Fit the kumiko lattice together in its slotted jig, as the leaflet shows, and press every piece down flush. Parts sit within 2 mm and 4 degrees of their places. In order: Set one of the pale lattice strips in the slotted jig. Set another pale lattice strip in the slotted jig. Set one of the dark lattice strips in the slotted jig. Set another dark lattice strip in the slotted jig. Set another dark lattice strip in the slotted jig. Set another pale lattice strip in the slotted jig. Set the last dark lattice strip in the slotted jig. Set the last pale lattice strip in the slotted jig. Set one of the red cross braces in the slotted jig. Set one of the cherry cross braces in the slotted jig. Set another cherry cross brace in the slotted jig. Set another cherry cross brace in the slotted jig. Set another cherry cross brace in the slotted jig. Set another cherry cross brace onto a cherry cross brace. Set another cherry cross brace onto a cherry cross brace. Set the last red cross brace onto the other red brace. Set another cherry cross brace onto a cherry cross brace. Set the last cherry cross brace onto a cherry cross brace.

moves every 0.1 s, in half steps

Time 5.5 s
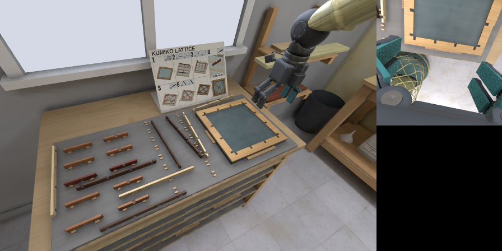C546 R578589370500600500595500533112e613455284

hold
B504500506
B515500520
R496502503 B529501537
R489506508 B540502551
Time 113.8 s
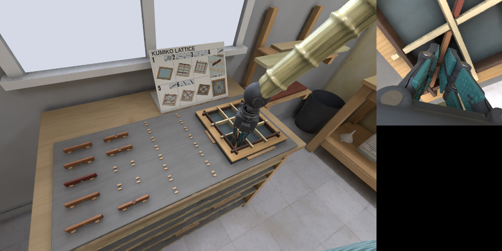C546 R563641370500600500595500468018e621479352

hold
R500494500
R500486500
R496472500
R487456498500502500500e525484477
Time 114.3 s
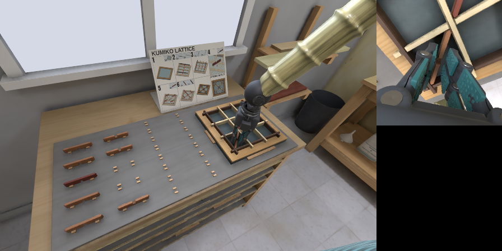C546 R563638370500600500595500468019e623478350

R467454495500506500512e505482480
R436470490500512500500e458484495
R405490488501518498500e413490508
R384498487500522500500e387494511
R374498484500522500500e380496507
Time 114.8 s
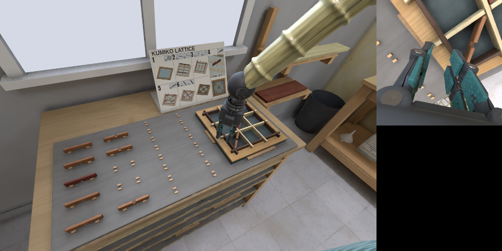C546 R544631368500600500590500456031e609474349

R373498481499522502500e382502504
R373500481499524502500e387506497
R372500483499524502500e392508493
R370500482499524502500e394512492
R370498482501524503500e400516490
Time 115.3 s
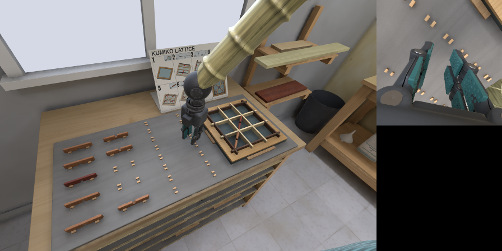C546 R509631362501600500578499438031e577476348

R371498485501524503500e402518485
R371498485501524503500e403522483
R372500483499524502500e406524482
R372500483499524502500e408526479
R372500483501524503500e410530475
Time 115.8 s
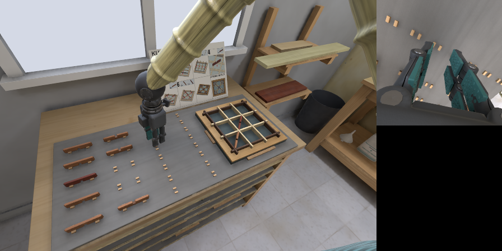C546 R478631358501600499564499423031e550482343

R371498485501524503500e412534474
R377502486502522501500e417536474
R394508488502520501500
R420510489501514503500
R452508494501508503500
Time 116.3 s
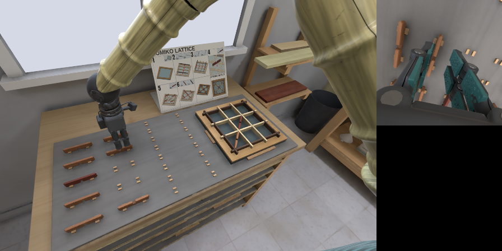C546 R445633353501600500546499411031e529491336

R480506499
R495502502499502502500
R499500502
hold
hold
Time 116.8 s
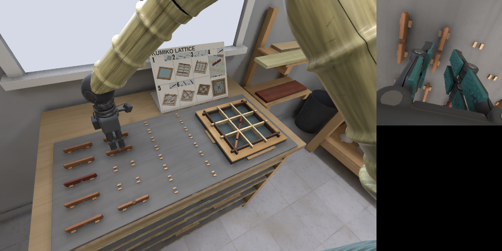C546 R442634353500600499544499410031e527493336

hold
hold
R502500501
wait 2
R500498500
hold
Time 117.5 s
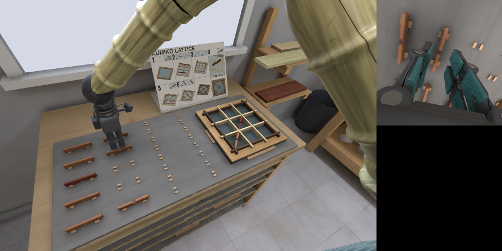C546 R442634353500600499544499410031e527493336

R500500500
R500510500
R501522498
R501534498
R500540500e485524508
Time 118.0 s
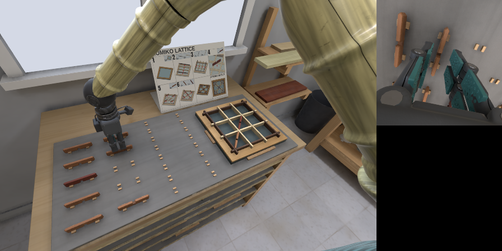C546 R443638353500600499544499410031e525495336

R500538500e487524509
R500530500e488518505
R500518500e492510503
R500508500e496506500
R500504500e498502499
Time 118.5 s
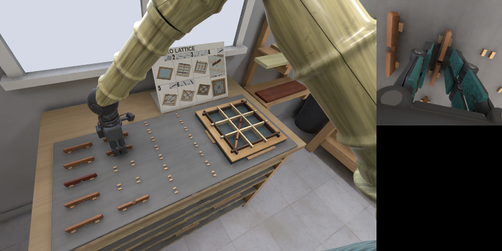C546 R442645353500600499544499410031e523499337

hold
R501500498500500500470
hold
R500498500
hold
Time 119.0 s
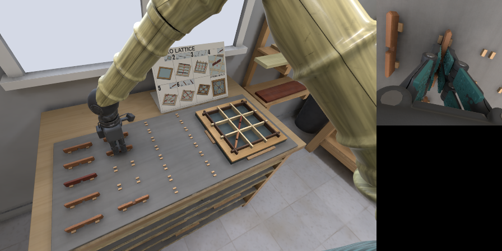C546 R443645353500600499544499410008e523499337

hold
hold
R500490500
R500474500
R504446500e525468495
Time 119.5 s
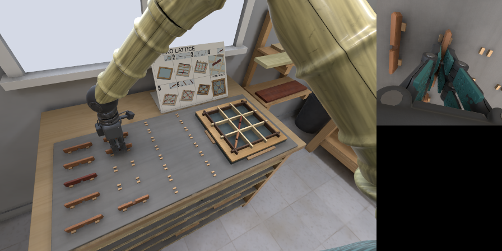C546 R443641353500600499544499410007e524497337

R512426504500498500500e538458496
R532430516500492500500e553456506
R559452529500486500500e565464521
R587476546500482500500e580472537
R606492555498478499500e590480547
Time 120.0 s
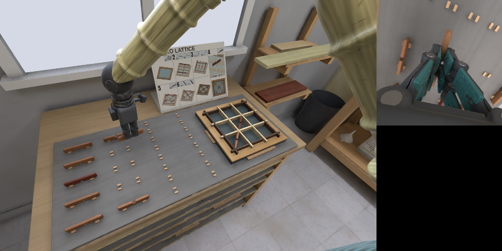C546 R458628361499600500554500416007e539487340

R616500558499474497500e597486548
R620500560501474498500e600490546
R618500559501474498500e604492543
R620500560501474498500e605496541
R618500559499474497500e607500536
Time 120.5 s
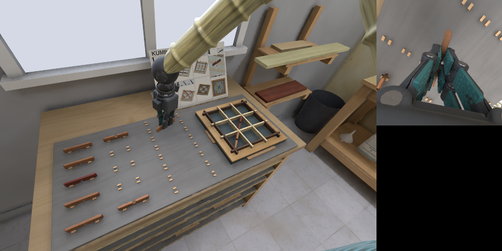C546 R490628377499600500574500432007e568484353

R618500559499476497500e611504533
R618500559500476500500e613508529
R620500560500474500500e615510524
R620500560501474498500e615516520
R618502559501474498500e615520515
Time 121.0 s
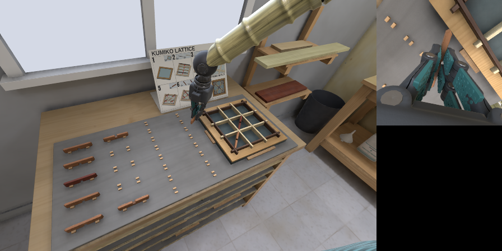C546 R522628394499600500588501452007e600487361

R614502559501476498500e611524511
R608506556501476498500e603526509
R588514544501480498500e574526508
R560522532501488498500e546524507
R530522517501494498500
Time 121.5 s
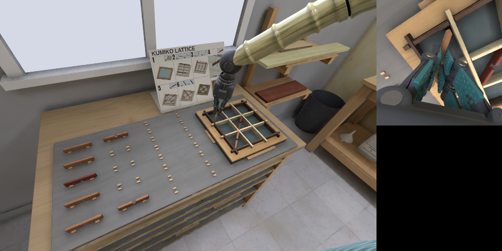C546 R545632406499600499595501468007e624494363

R508514506
R500506500
hold
hold
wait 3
R499498497
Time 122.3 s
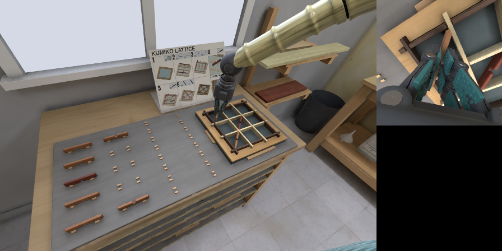C546 R546633406499600500595500468007e624495364

hold
R498498499
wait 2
R498500499
R498504499
R498508499
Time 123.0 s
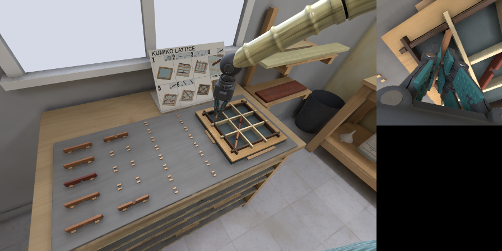C546 R545634406499600500595500468007e624495364

R501510498
R501510498
R501508498
R498508499
R498510499
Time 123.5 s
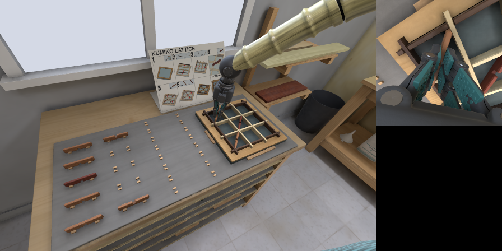C546 R545637406500600500595500468007e623496365

R500510500
R500510500
R500508500
R499508497
R499510497
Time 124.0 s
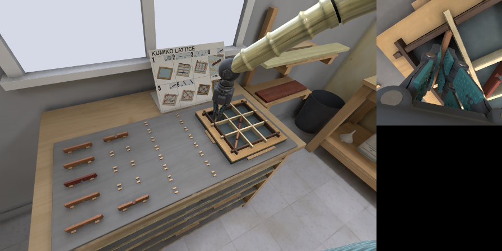C546 R545639406499600500595500468007e621497366

R500510500
R500510500
R501510498e504508506
R499510497
hold
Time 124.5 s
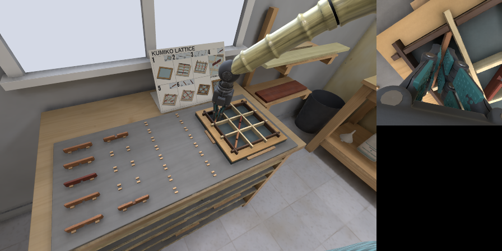C546 R545641406499600500595501468007e621498367

R500500500
hold
hold
hold
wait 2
R499500497500500500511
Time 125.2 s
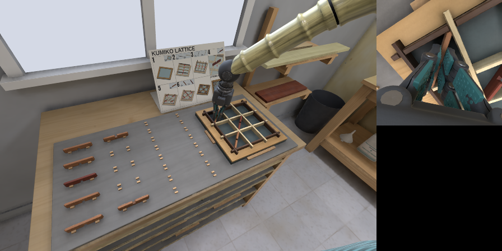C546 R545641406499600500595500468007e621498367

hold
hold
hold
R498494499
R500486500
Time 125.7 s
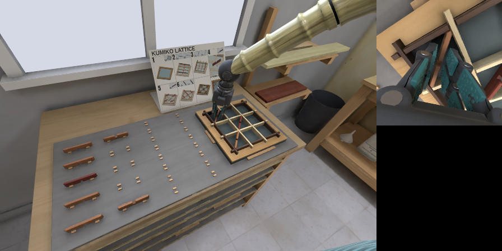C546 R545640406499600500595500468018e621498367

R496474498
R489458495500502500500
R471454490500506500512
R444470483500510500500e461480494
R415488473500516500500e428486500
